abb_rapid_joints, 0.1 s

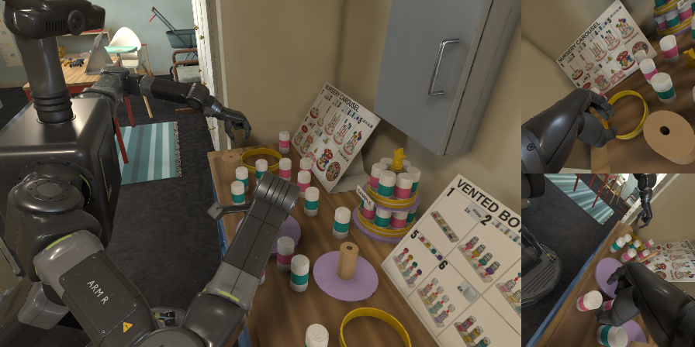R joints 71 57 -61 116 103 -73 -37, 392 -156 146, 0 0 -100, 0 100 0, 36, tips 15 12 125, 15 82 125, 6 44 75, -10 40 66, -22 40 60. L joints 79 90 -82 119 55 -44 44, 465 405 130, 18 -1 -98, -98 0 -18, 19, tips 15 -29 124, 24 -64 125, 6 -64 125, -10 -40 66, -22 -39 60. Torso joints 236. Base. Camera 277 -700 675, 20 82 -53, 97 -24 -2
T_ROB_R: MoveAbsJ [71.0,57.1,-60.8,115.5,103.3,-72.7,-36.9], vmax, fine, tool0;
T_ROB_R: g_MoveTo 36.2;
T_ROB_R: Set_thumb [15.3,11.7,124.6];
T_ROB_R: Set_index [15.4,81.9,125.5];
T_ROB_R: Set_middle [6.0,43.9,74.6];
T_ROB_R: Set_ring [-9.9,40.2,66.3];
T_ROB_R: Set_little [-21.7,39.5,59.7];
T_ROB_L: MoveAbsJ [79.3,90.1,-82.3,119.2,55.2,-43.5,44.2], vmax, fine, tool0;
T_ROB_L: g_MoveTo 19.3;
T_ROB_L: Set_thumb [15.2,-29.4,123.9];
T_ROB_L: Set_index [23.8,-63.7,125.2];
T_ROB_L: Set_middle [6.0,-63.6,125.1];
T_ROB_L: Set_ring [-9.8,-40.3,65.9];
T_ROB_L: Set_little [-21.6,-38.8,60.0];
Set_torso [235.7];
Set_base [0.0,0.0,0.0];

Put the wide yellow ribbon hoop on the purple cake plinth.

T_ROB_R: g_MoveTo 36.4;
T_ROB_R: Set_thumb [15.3,11.5,123.8];
T_ROB_R: Set_index [15.5,82.0,125.3];
T_ROB_R: Set_middle [6.0,43.4,74.4];
T_ROB_R: Set_ring [-9.9,40.2,66.8];
T_ROB_R: Set_little [-21.4,39.7,59.8];
T_ROB_L: MoveAbsJ [76.4,89.0,-84.4,118.2,49.8,-40.3,48.2], vmax, fine, tool0;
T_ROB_L: g_MoveTo 19.5;
T_ROB_L: Set_thumb [15.3,-29.1,124.0];
T_ROB_L: Set_middle [6.5,-63.7,125.1];
T_ROB_L: Set_ring [-9.9,-40.4,66.3];
T_ROB_L: Set_little [-21.5,-38.8,60.1];
Set_base [0.0,-0.1,0.0];
